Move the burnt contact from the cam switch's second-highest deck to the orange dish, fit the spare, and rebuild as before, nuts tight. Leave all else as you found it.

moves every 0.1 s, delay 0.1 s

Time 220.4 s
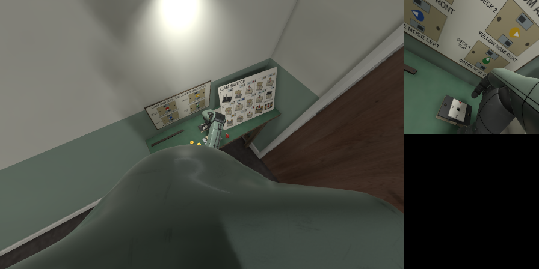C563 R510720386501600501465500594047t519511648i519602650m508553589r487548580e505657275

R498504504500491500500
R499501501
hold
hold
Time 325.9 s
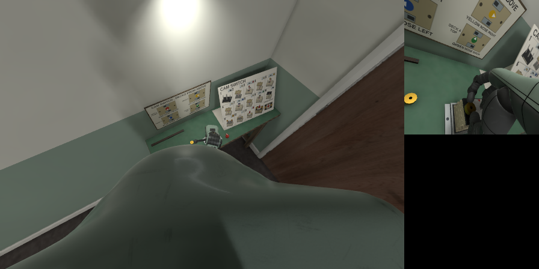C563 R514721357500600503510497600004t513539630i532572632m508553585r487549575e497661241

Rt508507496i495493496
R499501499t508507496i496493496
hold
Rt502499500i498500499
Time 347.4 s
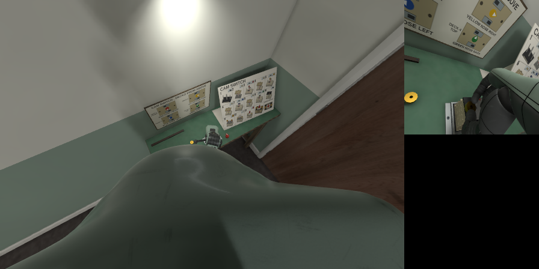C563 R514721356500600502510498600008t522537628i524575631m508554584r487550574e497661241

Rt496498500i504503500
Rt490500500i509499500
Rt487502501i512495500
Rt489504501i510494500
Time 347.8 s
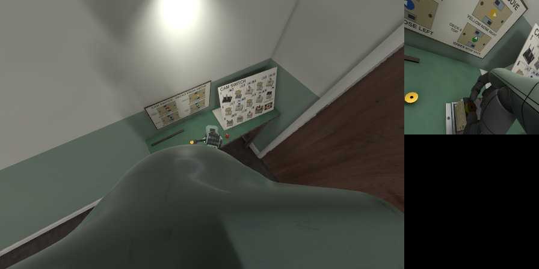C563 R514721356500600502510498600011t515535628i531578631m508554584r487550574e497661241

Rt496506500i504494499
Rt502508499i497492498
Rt506510497i494491497
Rt507506499
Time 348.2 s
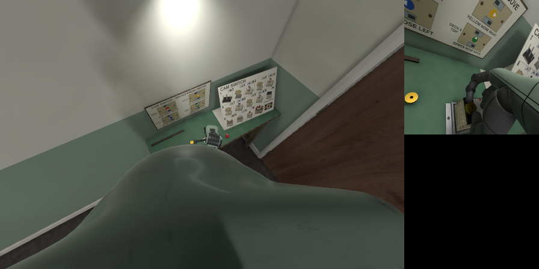C563 R514721356500600502510498600000t509542628i536570630m508554584r487550574e497661240

Rt507505498i496494497
Rt507505498i495494497
Rt508505497i495495496
Rt508505496i494495496
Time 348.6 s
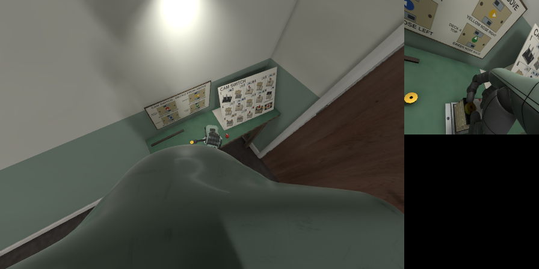C563 R514721357500600502510498600003t512541629i534571631m508554584r487550574e497661241

Rt509506496i494494496
Rt509506496i495494496
Rt508507497i496493497
Rt507508497
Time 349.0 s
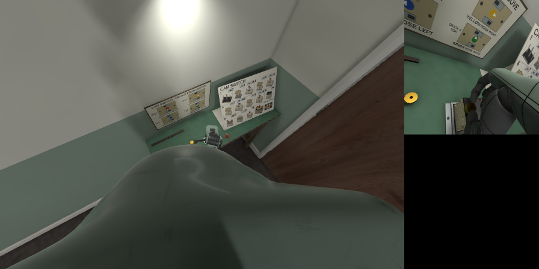C563 R514721356500600502510498600007t519538628i527574631m508554584r487550574e497661241

Rt503499500i498501500
Rt502498499i499504499
Rt501497499i499505499
Rt498498500i502504500
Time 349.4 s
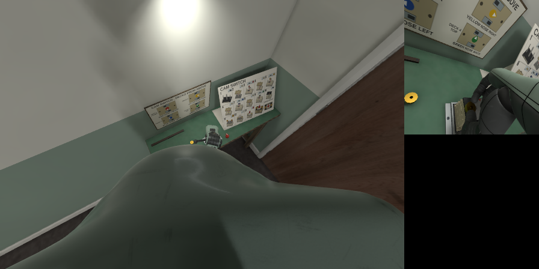C563 R514721356500600502510498600010t522536628i524576630m508554584r487550574e497661241

Rt492500500i507501500
Rt488502500i512497500
Rt488504500i512494500
Rt493505500i506494500
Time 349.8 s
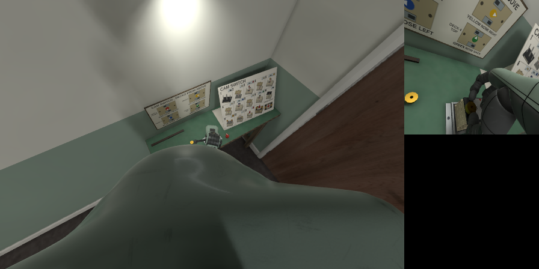C563 R514721356500600502510498600010t512536628i534577630m508554584r487550574e497661241

Rt500507500i500493499
Rt505509498i495491497
Rt506509498i494491497
Rt506505499i495494498
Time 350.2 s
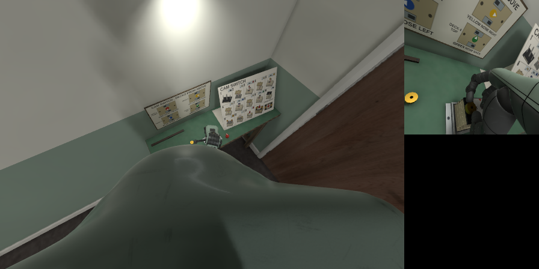C563 R514721356500600502510498600000t510542628i536569630m508554584r487550574e497661241

Rt507505498
Rt508505497i495495496
Rt509505497i495495496
Rt509505497i494495496
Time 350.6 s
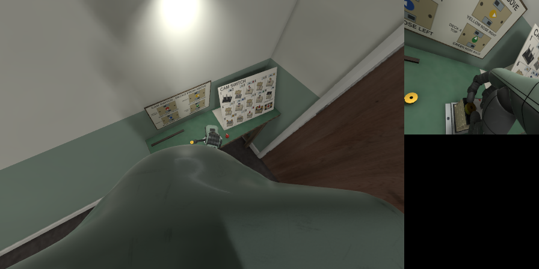C563 R514721356500600502509498600003t512540629i533571631m508554584r487550574e497661241

R500501500t509506496i495494496
Rt509507496i496494496
Ri497493496
Rt506508497i498493497
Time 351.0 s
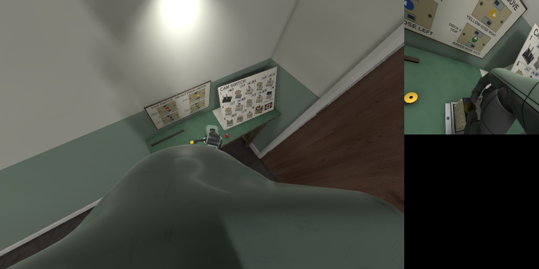C563 R514721357500600502510498600007t519538629i526574631m508554584r487550574e497661241

Rt502499500i498502500
Rt502498499i500505500
Rt500498500i501505500
Rt495499500i505502500
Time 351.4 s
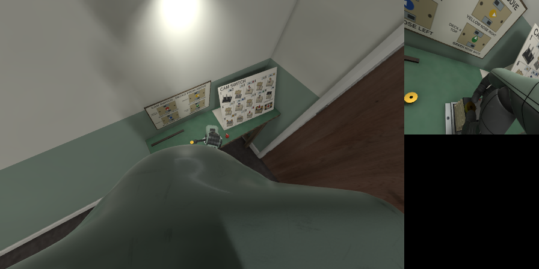C563 R514721356500600502510498600011t522536628i524577631m508554584r487550574e497661241

Rt490501500i510498500
Rt487503500i512495500
Rt491504500i509494500
Rt497506500i502494499
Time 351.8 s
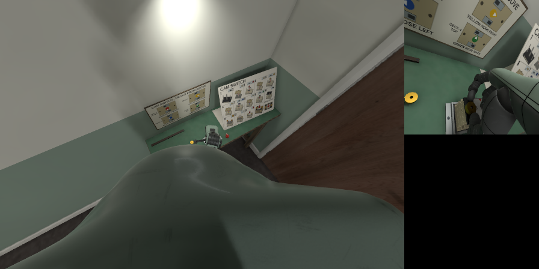C563 R514721356500600502509498600008t510537628i536575631m508554584r487550574e497661241

Rt504508499i497492498
Rt506510498i494491497
Rt507506498
Ri496494497
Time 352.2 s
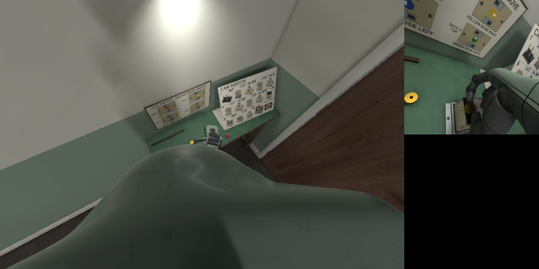C563 R514721357500600502510498600001t510542629i535570631m508554584r487550574e497661241

Rt508505497i496494496
Rt508505497i495495496
Rt509505496i494495496
Rt510506496i494495496
